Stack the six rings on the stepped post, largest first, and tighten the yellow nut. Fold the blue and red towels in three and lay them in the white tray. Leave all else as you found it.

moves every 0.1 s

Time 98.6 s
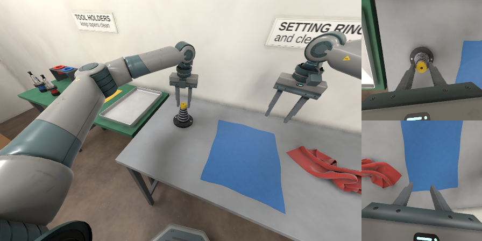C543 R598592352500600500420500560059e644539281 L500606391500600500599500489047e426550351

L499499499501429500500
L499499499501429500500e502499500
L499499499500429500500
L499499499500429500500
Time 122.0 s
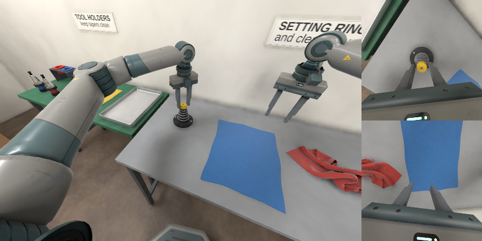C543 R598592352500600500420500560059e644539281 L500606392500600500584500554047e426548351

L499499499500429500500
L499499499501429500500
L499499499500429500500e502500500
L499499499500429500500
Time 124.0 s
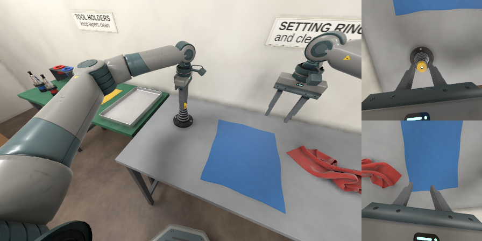C543 R598592352500600500420500560059e644539281 L500606392499600500473500404047e426547351

hold
hold
L499499499500499500500
L499499498500499500460
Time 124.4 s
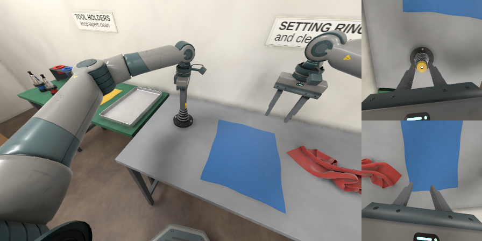C543 R598592352500600500420500560059e644539281 L500606392500600500483500401047e426547351

L499499498500500500460
L499499499500500500460
L499499499500500500490
L499499499501504500490
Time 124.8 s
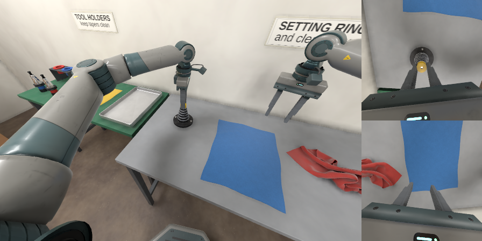C543 R598592352500600500420500560059e644539281 L500606392500600500483500401031e426547351

L499499499500522500490
L499499499500543500500
L499499499500559500500
L499499499500566500500e504502501
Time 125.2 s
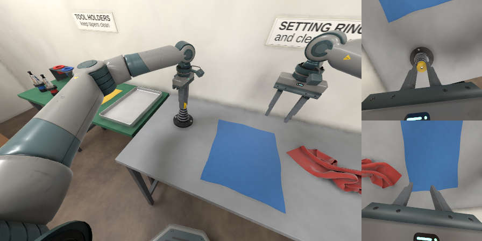C543 R598592352500600500420500560059e644539281 L500606392500600500442500419031e426548351

L499499499500569500500
L499499499500570500500
L499499499500570500500e502500500
L499499499500570500500
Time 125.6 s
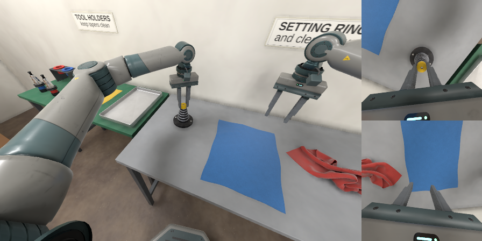C543 R598592352500600500420500560059e644539281 L500606391500600500402500482031e426548351

L499499499500570500500
L499499499500570500500
L499499499500571500500
L499499499500571500500e502500500
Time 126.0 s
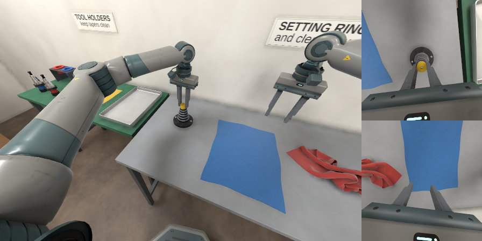C543 R598592352500600500420500560059e644539281 L500606391500600500417500556031e426549351

L499499499500571500500
L499499499500570500500
L499499499500570500500
L499499499500570500500e504502501
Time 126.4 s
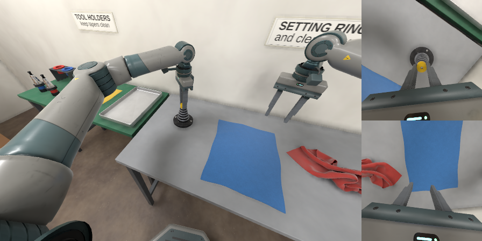C543 R598592352500600500420500560059e644539281 L500606392500600500481500598031e426549351

L499499499500570500500
L499499499500570500500
L499499499500571500500e505500501
L499499499500571500500
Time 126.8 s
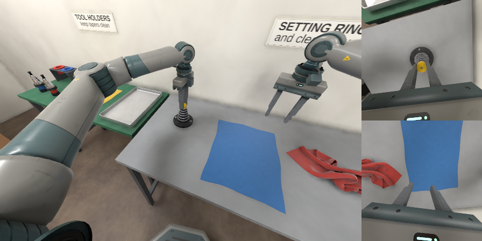C543 R598592352500600500420500560059e644539281 L500606392500600500555500583031e426549351

L499499499500571500500
L499499499500571500500
L499499499500571500500e504501501
L499499499500571500500
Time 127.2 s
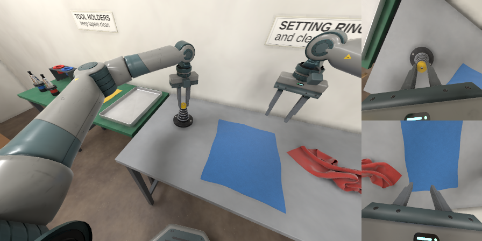C543 R598592352500600500420500560059e644539281 L500606392500600500598500522031e426549351

L499499499500571500500
L499499499500572500500e502501500
L499499498500573500500
L499499498500570500490
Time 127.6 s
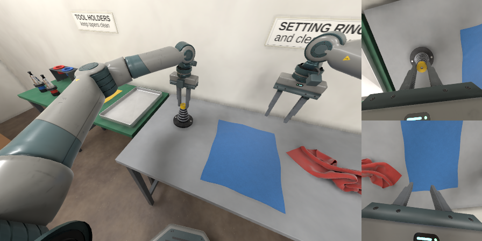C543 R598592352500600500420500560059e644539281 L500606392500600500585500447034e426550351

L499499499500551500490
L499499499501530500490
L499499499500512500468
L499499499500504500500
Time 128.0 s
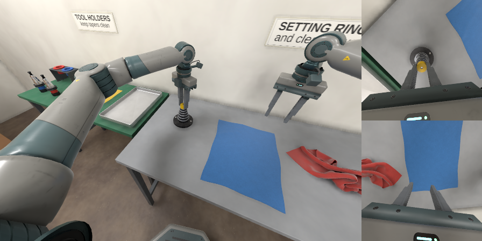C543 R598592352500600500420500560059e644539281 L500606392500600500563500422031e426550351

hold
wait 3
L499499499500502500522
hold
hold
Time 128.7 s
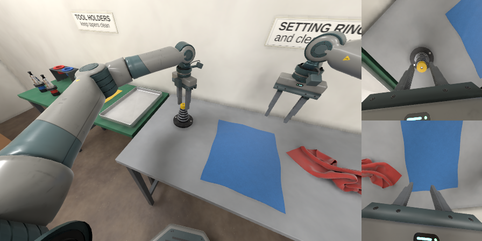C543 R598592352500600500420500560059e644539281 L500606392500600500562500421053e426550351

hold
hold
hold
L499493499
L499482499
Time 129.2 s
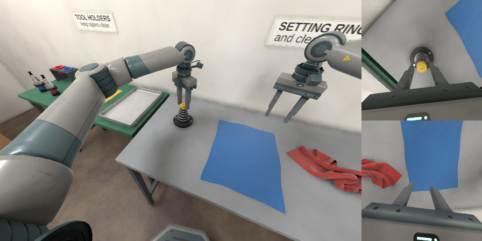C543 R598592352500600500420500560059e644539281 L500606392500600500561500421053e426550351

L499472499e504483499
L499467498
L499471499
hold
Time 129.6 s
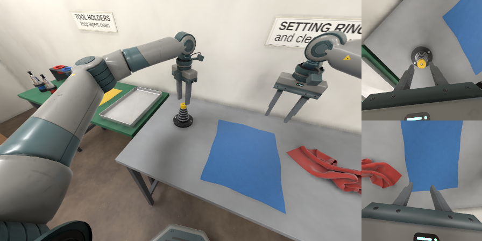C543 R598592352500600500420500560059e644539281 L500597391500600500561500421053e427544351

L499491499
hold
hold
hold
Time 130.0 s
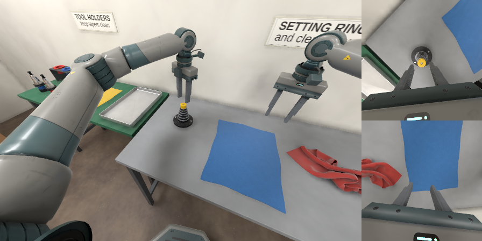C543 R598592352500600500420500560059e644539281 L500595391500600500561500421053e427543351

L499499499 B496499495
B485494482
B470488464
B458484450
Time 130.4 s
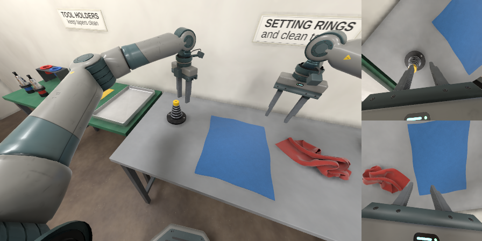C543 R598592350500600499420501560059e643539284 L500596390500600499561499421053e424543349

B454483445
B458484449
B469488462
B485494481
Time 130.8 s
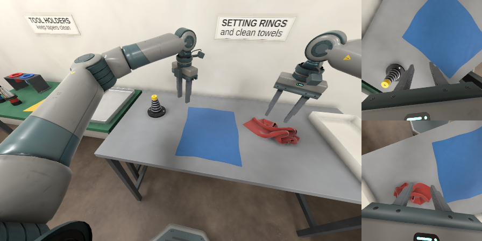C543 R598592353499600501420499560059e642539286 L500594392499600501561501421053e425543354

hold
hold
hold
hold
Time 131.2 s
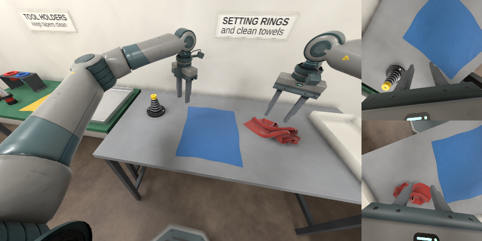C543 R598592351500600499420500560059e644539281 L500596391500600500561500421053e427543350

L501495494501500500500
L499498498
hold
hold
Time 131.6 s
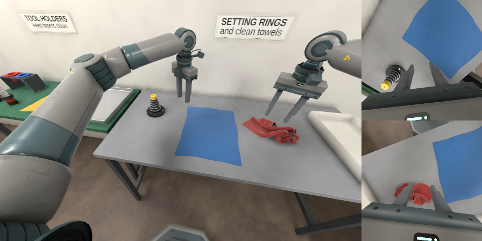C543 R598592352500600500420500560059e644539281 L500595392500600500562500421053e427543351

hold
hold
hold
hold
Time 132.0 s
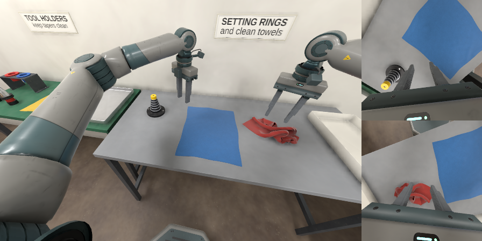C543 R598592352500600500420500560059e644539282 L500595391500600500562500421053e427543351

hold
R491499493500498500500 L498497494500489500500
R481501485500495500540 L498496487500478500540
R468508474500491500540 L498496480500468500540
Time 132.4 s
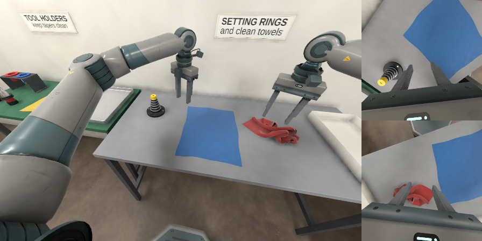C543 R595592349500600500418500558086e644539281 L500594389500600500572500430076e426543350

R458517466500487500540 L498499476500463500540
R450527460500485500513 L497502475500460500521e491501499
R445534457500483500500 L497505476500459500500e491502499
R443538455500482500500 L497506476500458500500e491502499
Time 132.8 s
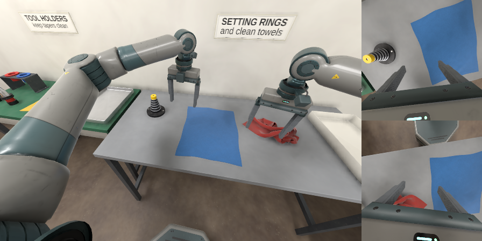C543 R582599339500600501411500546112e644542282 L500595383499600500592501462112e423543350

R443541455499482500500 L498506475500458499500e491503499
R446542457499483500500 L498507475500458499500e491504499
R451541462499484500500 L497507475499458500500e492504499
R462536470500487501500 L497508476499458500500e493502499
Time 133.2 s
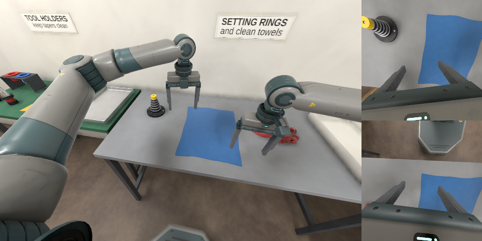C543 R563614325501600500403501526112e640548289 L499598375500600500599500514112e419544350

R473529478500490501500 L498508475499459500500
R485519486500494501500 L498508475500459500500
R492509493 L498508475500459500500
L497508476500458500500
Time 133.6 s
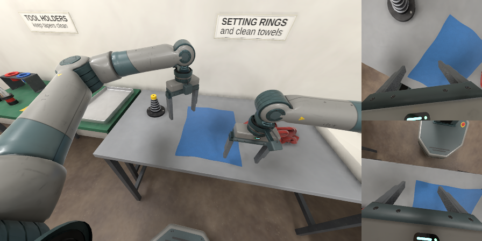C543 R558620320500600501402500519112e638552292 L499601367500600500583500556112e417544349

L498509476499458500500
L498509476499458499500
L498510476499458500500
L498509476500458500500e495501499
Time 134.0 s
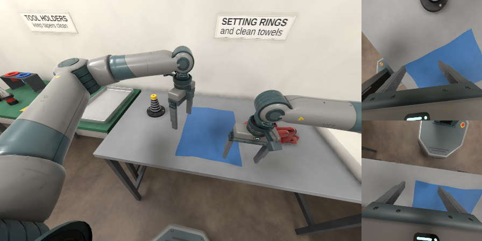C543 R558621320500600500402500519112e638552292 L498604360500600500549500587112e415546349

L498509476500458500500e495500499
R500499499 L498509476500458500500e495500499
L498510476500459500500e498502500
L498510477499459500500e499504500
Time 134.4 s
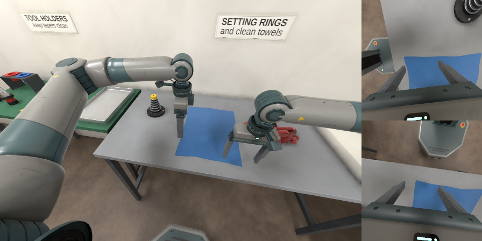C543 R558621320500600500402500519112e638553292 L498607352500600500505500600112e413546349

L498511477499459500500e499504500
L498511477499458500500e499504500
L498510477500458500500e499503500
L498510477500458500500e498502500
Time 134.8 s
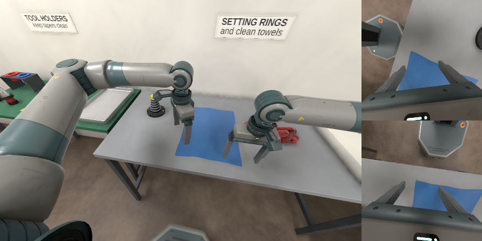C543 R558621320500600500402500519112e638552292 L497611345500600500459500591112e413546349

L498512476500458500500
L498512477500458500500
L498512478500459500500
L498513479500459499500
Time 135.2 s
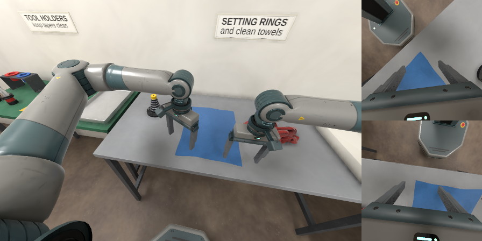C543 R558620320500600500402500519112e638552292 L497615339500600501423499563112e413547349

L498513480500459499500
L498514481499461499500
L498514484499465500500
L499511489499476500500
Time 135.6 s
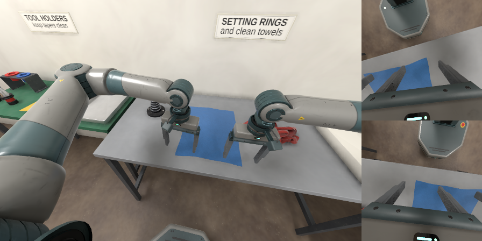C543 R558620320500600500402500519112e638552292 L496619333500600500404500526112e413549349

hold
L500501497500495500500
hold
hold
hold
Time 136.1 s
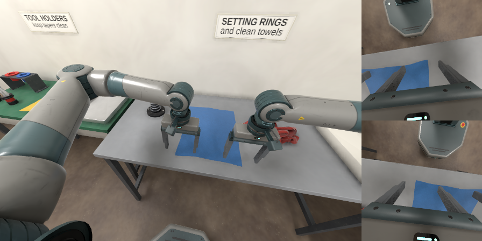C543 R558620320500600500402500519112e638552292 L496620332500600500402500519112e414550349

hold
hold
R500500499
L500499499
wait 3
R499509499500500500460 L500510499500500500460
R499519499500500500460 L499520499500500500460
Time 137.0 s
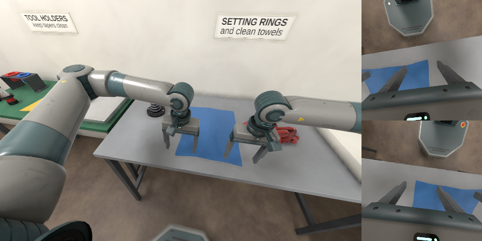C543 R558622320500600500402500519088e638553292 L497622332500600500402500519088e414550349

R499527499500500500460e499515502 L499529499500500500460e500514501
R499529499500500500466e498515501 L499531499500500500466e499519501
R499526499 L499527499
R499521498 L500521498
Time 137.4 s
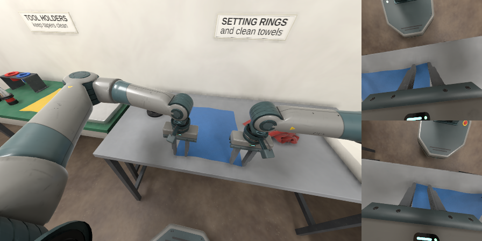C543 R558631320500600500402500519039e638557292 L496631332500600500402500519040e414556349

R497514499 L502513499
R495507500500500500493 L504506499500500500493
R493502500 L505502498
R493502500500500500490 L505502498500500500490
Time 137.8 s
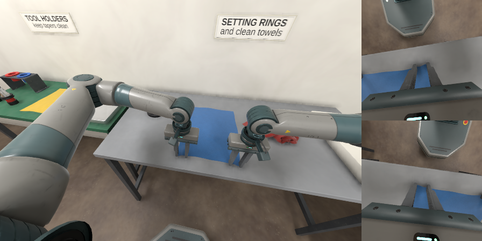C543 R557633321500600500402500519023e637560294 L498633332500600500402500519024e415558350

R493502500 L506502497
R494502500500500500490 L506502498500500500490
R493502500 L506502497
R495502500499500500493 L505502498500500500493
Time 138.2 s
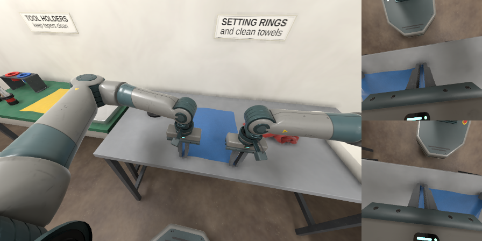C543 R555633321500600501402500519004e635560295 L500633332500600500402500519005e417558350

R495502500499500500494 L504502497500500500493
R497501499500500499495
hold
R499501499500500500500 L500501499
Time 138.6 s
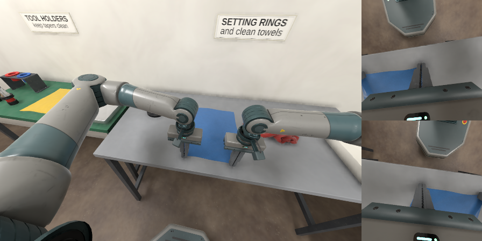C543 R554633321500600501402500519002e634560296 L501633332500600500402500519004e419559351

hold
hold
L500501499500500500495
hold
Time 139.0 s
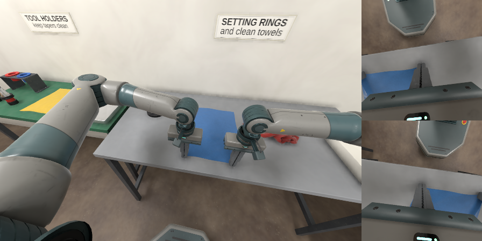C543 R554633321500600500402500519002e634560296 L501633332500600500402500519003e419559351

hold
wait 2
R501491505 L500491505
R503480513 L502480512
R505463523 L503464523
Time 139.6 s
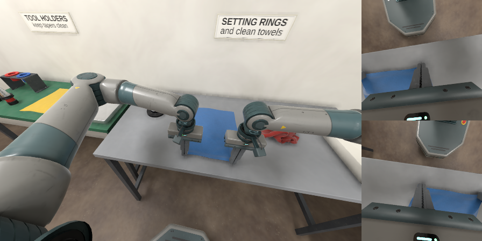C543 R554630323500600500402500519002e634559296 L501630334500600500402500519003e419557350

R507450530 L505452530
R508441535 L505443535
R508437539e492463506 L506439538
R509436540500500499500 L506437539
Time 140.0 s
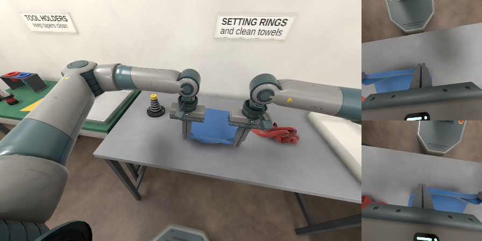C543 R557612335499600500402499519002e633549297 L503613345500600500402500519003e418548350

R509435540 L506436540
R509434538501500499500 L506435539
R509432537503500499500 L505434537501500499500e512464496
R508431535506500500500 L505432535504500497500e507463494
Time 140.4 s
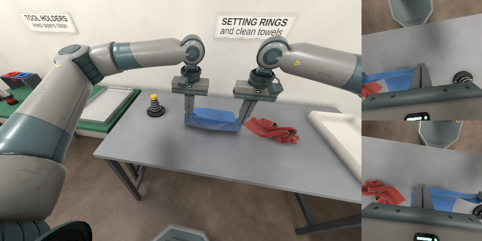C543 R559591348499600501402499519002e629538299 L506592357501600500402501519003e421536349

R507429534510500500500 L505431534508500495500
R507428532513501500500 L505429533511500494500
R507427531514501500500e491465496 L504429531512500493500
R507427530514501500500e491465495 L504428530512499493500
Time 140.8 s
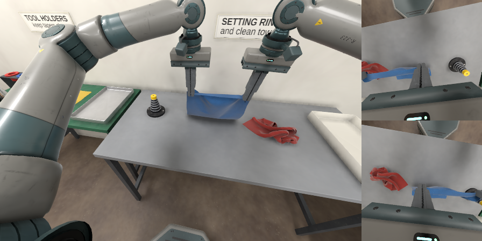C543 R561569358498599513402496519002e627527299 L508570368508599510402506520003e421525346

R507426529514501501500e490466495 L504428530512500493500
R505426523515503501500e492468492 L505428529512500492500
R503427513516506503500e496469488 L506429528513503492500
R499433493516514505500 L506434522515510494500
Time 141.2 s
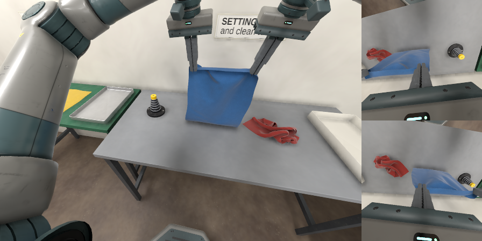C543 R563546365496596529403490522002e624516296 L510547377517596522403512523003e422515343

R495442473515522509500 L507440516516518497500
R491455457512527512500 L509451509517524501500
R487466448508530514500 L511461505516528503500
R484477446504531516500 L514472502515530505500e508491497
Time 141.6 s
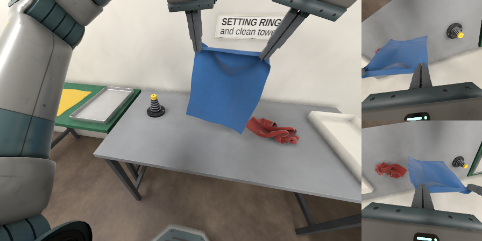C543 R560531353495590543415474545002e628509287 L513532381524591532413506549003e423508341

R481486446501532517500 L517482501513532507500e510494498
R477493447499532518500 L520489498512532509500
R475496448498531518500e503484482 L522494496511532510500
R473499450496531519500e500483485 L525497493510532510500
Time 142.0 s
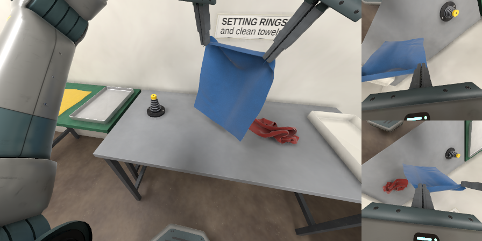C543 R554528339493589545438461568002e630503281 L519528380528590534432493573002e427506340

R472500453495530519500e498483487 L526499490510532510500
R473501458495528518500 L527500489509531509500
R476501465496524515500 L525500489509528508500
R483501476497516511500 L518500492506520506500
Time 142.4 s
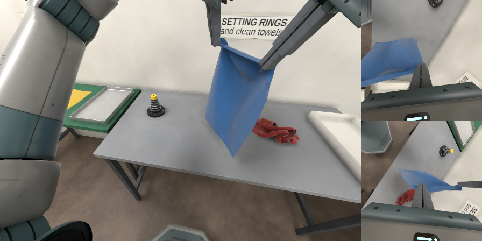C543 R545528325489589544473454585002e629498276 L528528377530590532465479591002e433506340

R490501486498509506500
hold
hold
hold
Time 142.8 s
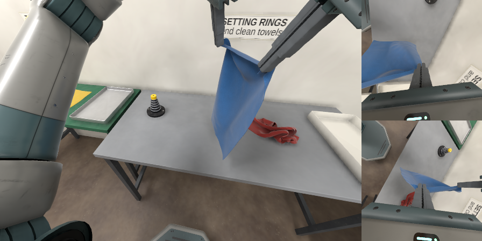C543 R543528323488589544479454586002e629496276 L530528376531590532472477593002e435506340

hold
hold
hold
hold
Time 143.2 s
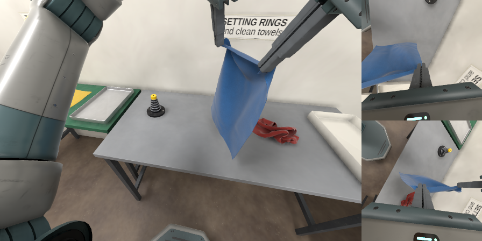C543 R543528323488589544479454586002e629496276 L530528376531590532472477593002e435506341

B502497499
B505492496
B509484492
B513477488
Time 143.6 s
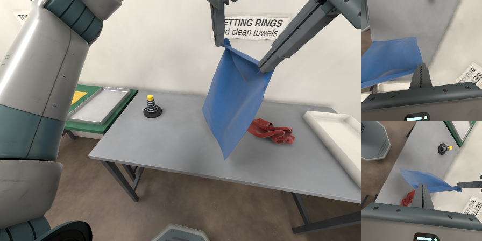C543 R543528323488589544478455586002e628496276 L530528376531590532472477593002e435506340

B517470485
B521463481
B524457479
B527453476
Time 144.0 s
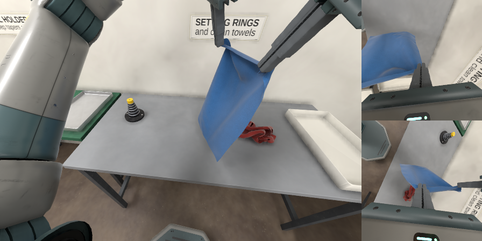C543 R543528323488589544479455586002e626496276 L530528376531590532472477593003e432506339

B529449474
B532444471
B533441470
B534439469
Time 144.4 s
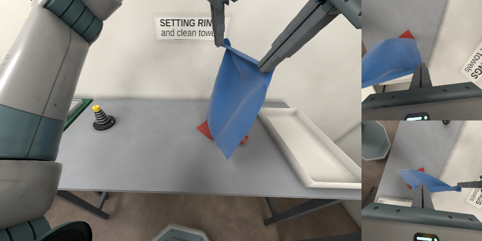C543 R543528323488589544479455586002e625496276 L530528376531590532472477593003e431506338

B535437468
B535437468
B534438469
R499500497 B534439469
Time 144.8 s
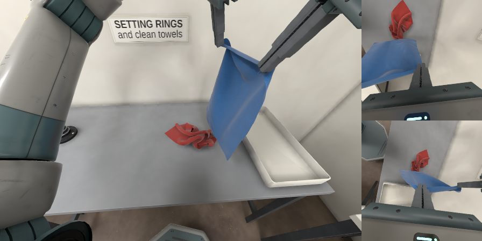C543 R543528323488589544479455586002e624496276 L530528376530590532472477593003e430506338

B533441470
B531444472
B529448474
B527453476
